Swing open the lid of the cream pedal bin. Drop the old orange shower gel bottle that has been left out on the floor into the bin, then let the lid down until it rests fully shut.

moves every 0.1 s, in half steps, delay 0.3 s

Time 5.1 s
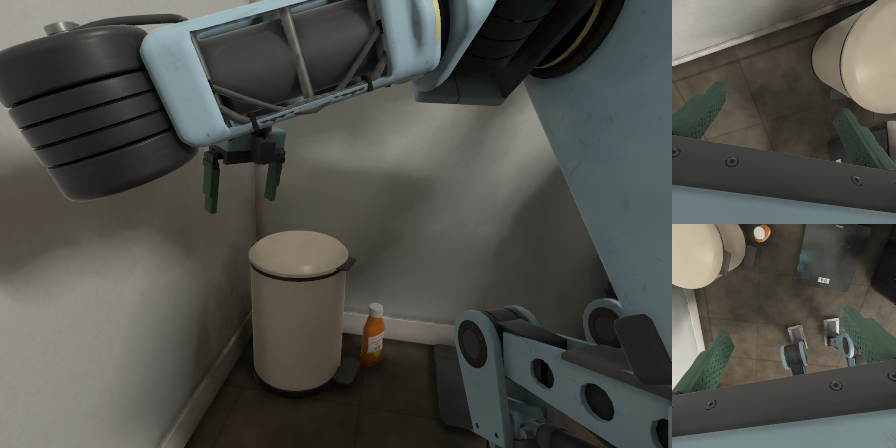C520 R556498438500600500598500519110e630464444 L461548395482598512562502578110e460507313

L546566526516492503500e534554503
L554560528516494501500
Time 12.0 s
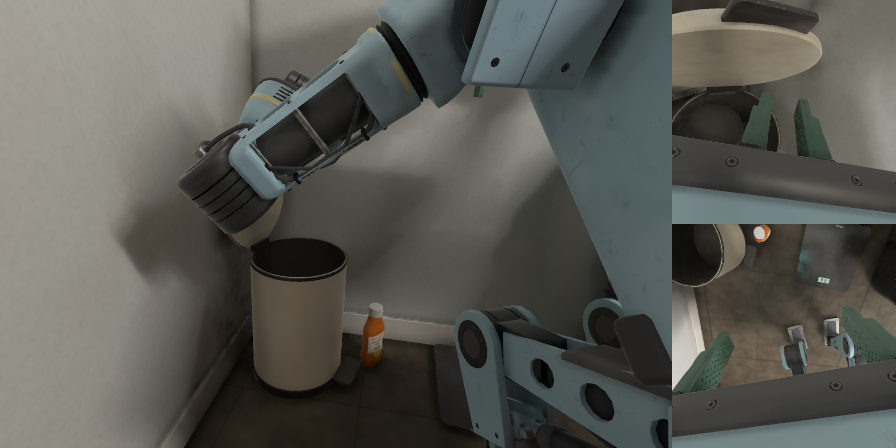C520 R556498437500600500598500519110e630464444 L471540464474572565566465566031e468529358

L588564483488510503500
L583566486488510505500e533528511
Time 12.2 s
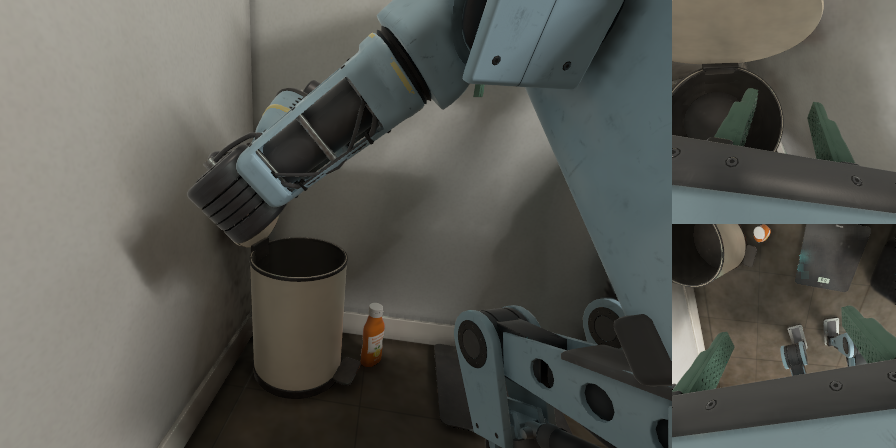C520 R556498437500600500598500519110e630464444 L481546462476574562570469565059e471532359

L581570486488512505500
L577572486488512503500
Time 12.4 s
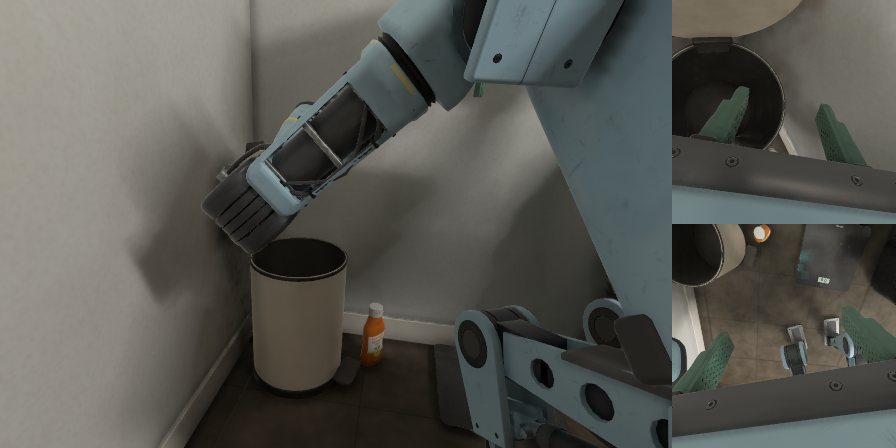C520 R556498437500600500598500519110e630464444 L493554460478577559574473562069e477538360

L575578486488512503500
L571582488490512503500
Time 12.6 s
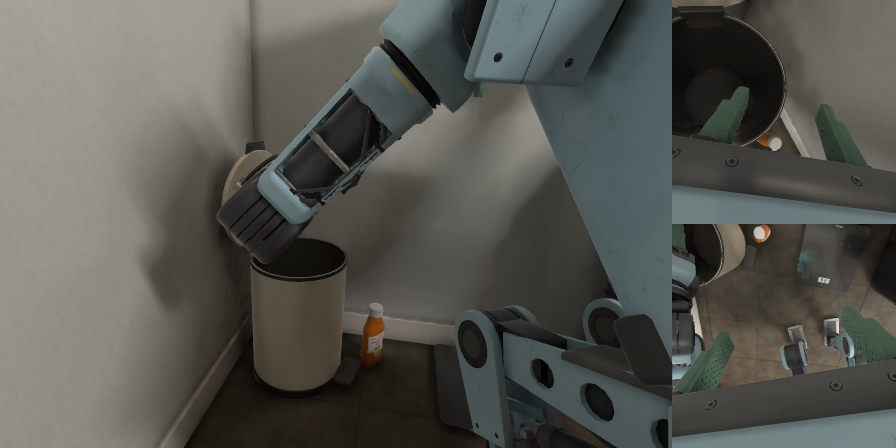C520 R556498437500600500598500519110e630464444 L502562459478579557577478560069e481541361

L567586489490512503500e540524507
L563588491488512505500e537522509
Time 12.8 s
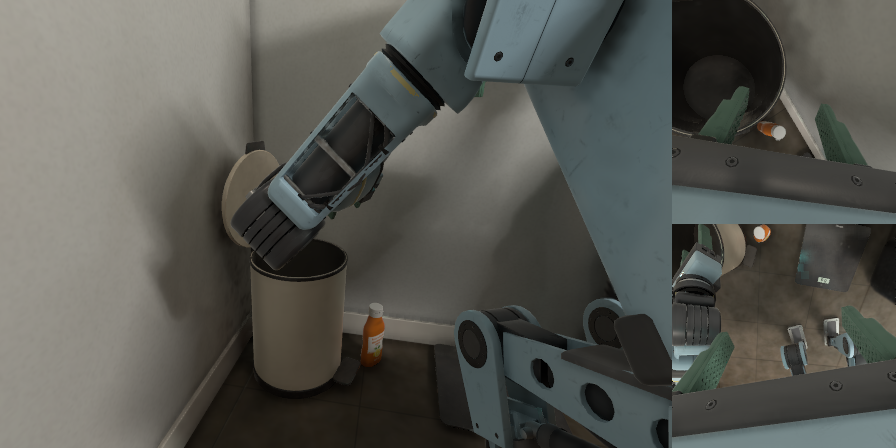C520 R556498437500600500598500519110e630464444 L509568457479581555579481559069e483542362

L557592492488512505500e539522509
L551596492488510503500e542520507
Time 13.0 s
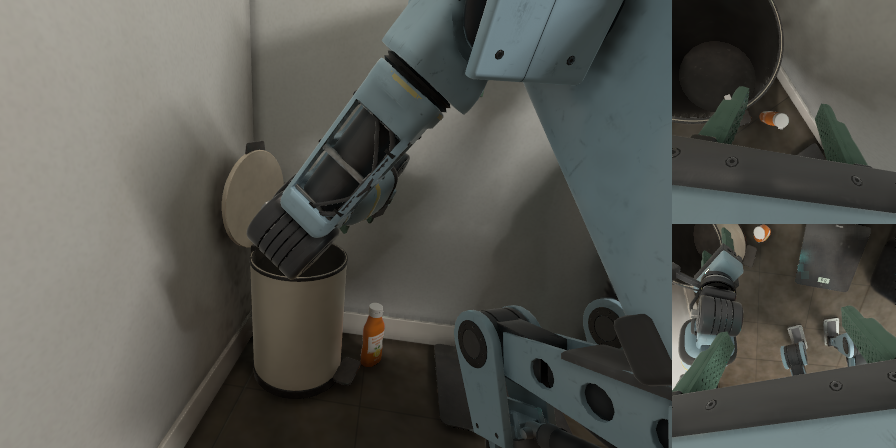C520 R556498438500600500598500519110e630464444 L518579456481584551582485555069e490547362

L543596493488510503500e540516507
L537598493488512503500e539514511
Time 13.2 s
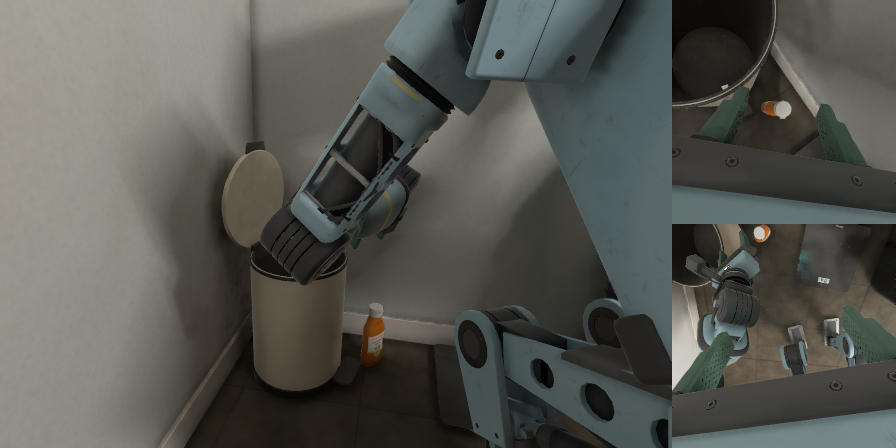C520 R556498438500600500598500519110e630464444 L525589455481586548585490552069e494549364

L528592496490512503500e533510513
L520582498492510503500
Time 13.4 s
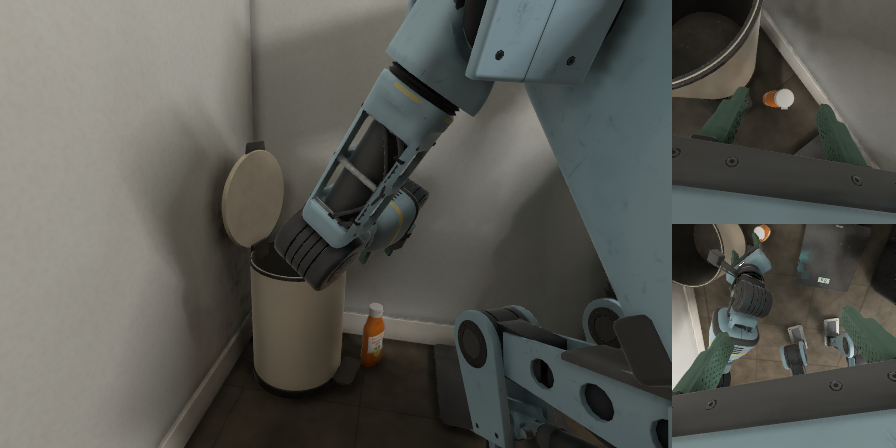C520 R556498437500600500598500519110e630464444 L530600454482588545587493549069e499551365

L512560499494506502500
L508542497496504502500
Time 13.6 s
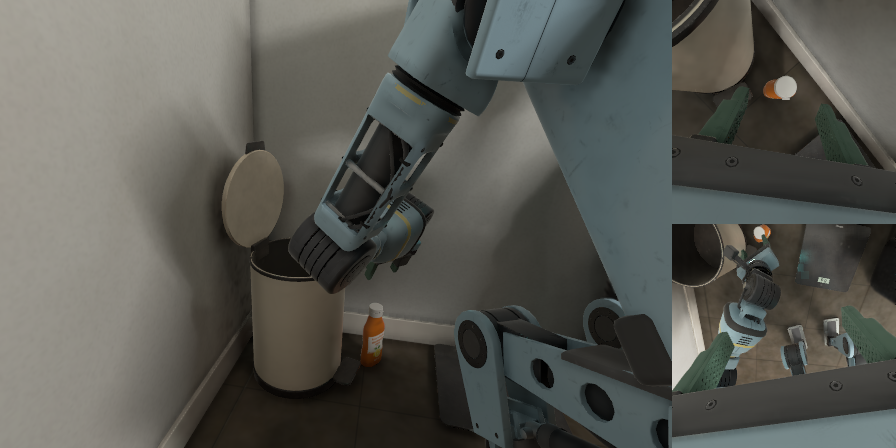C520 R556498438500600500598500519110e630464444 L534611454482589542589497545069e503553366

L502520498
hold
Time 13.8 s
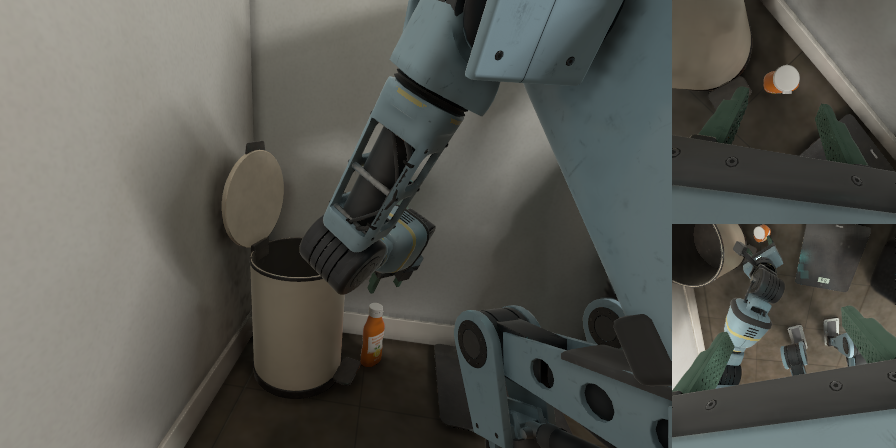C520 R556498438500600500598500519110e630464444 L536619454483590540591499542069e506553367

hold
hold
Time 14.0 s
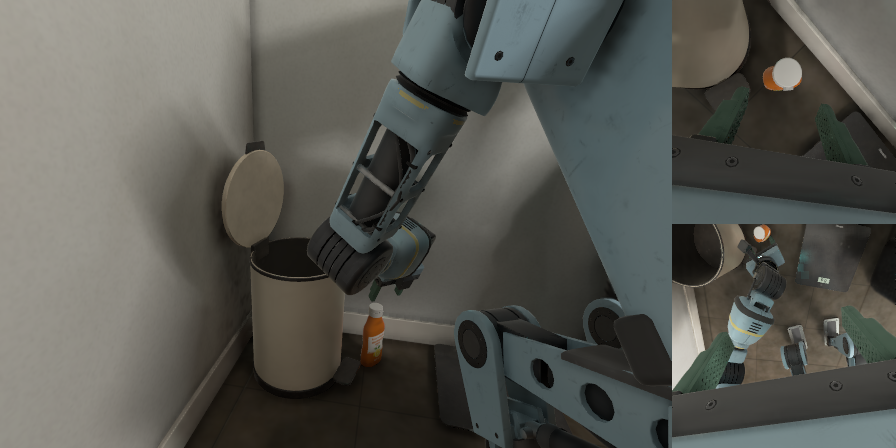C520 R556498438500600500598500519110e630464444 L536622454483590539591500541069e507553368

L497514510500506500500
L495530518500514500500
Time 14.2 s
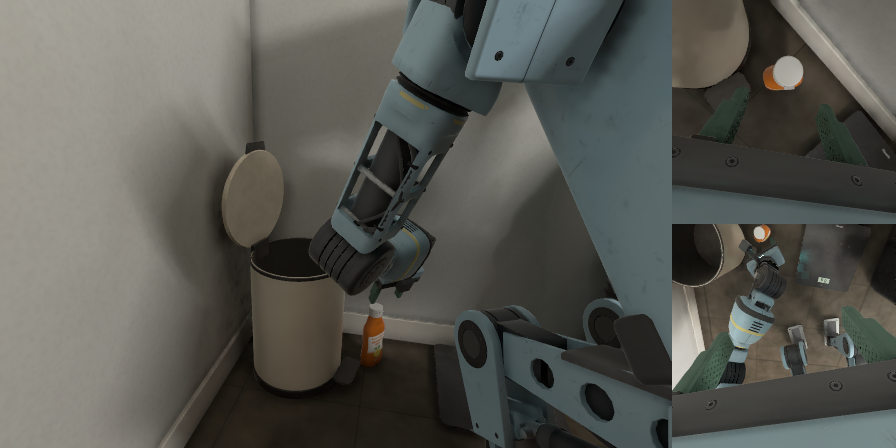C520 R556498437500600500598500519110e630464444 L536623454482590539591500541069e507554368

L492546525500514500500
L490558529500510500500
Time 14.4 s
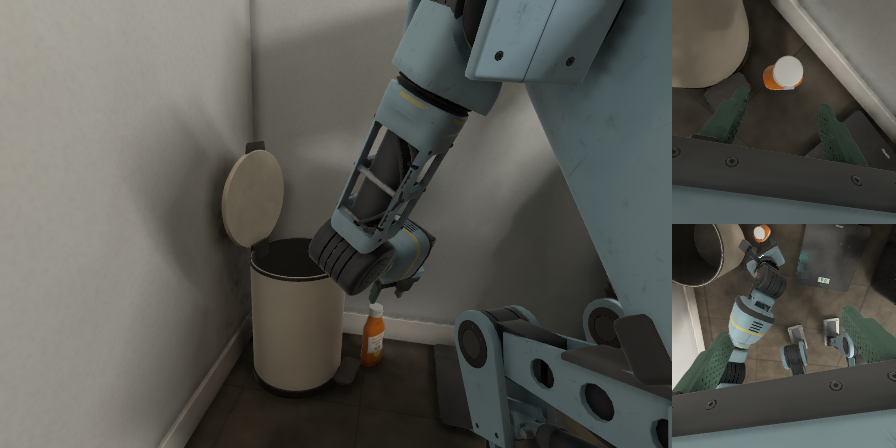C520 R556498437500600500598500519110e630464444 L536623454483591539591500541069e507554368

L490560527
L492554523500502498485
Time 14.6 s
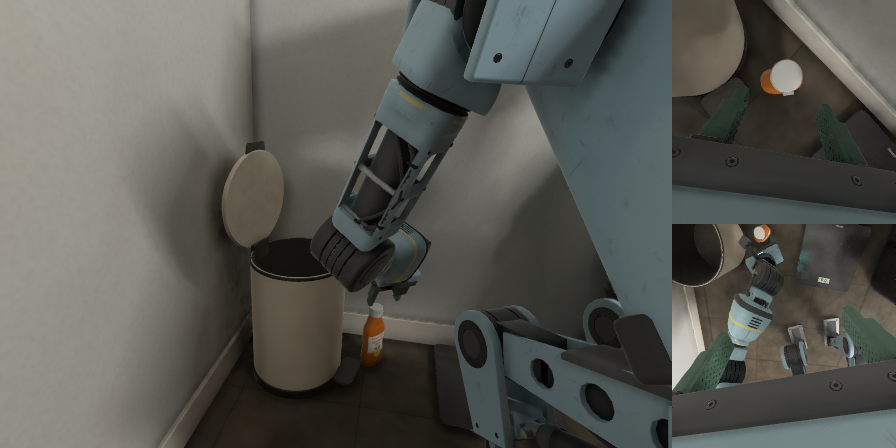C520 R556498437500600500598500519110e630464444 L535629457485591540594500534069e509553371

L495542518
L495528514500500500500
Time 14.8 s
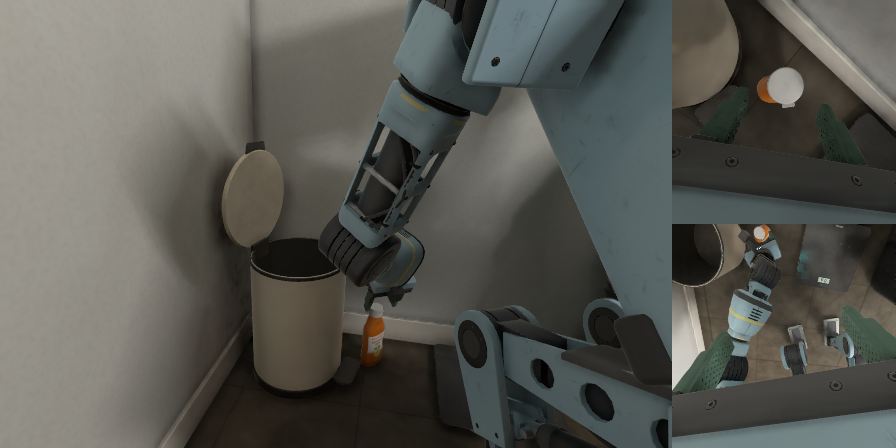C520 R556498438500600500598500519110e630464444 L534634460486591540595500533069e510553373

L498514506
hold
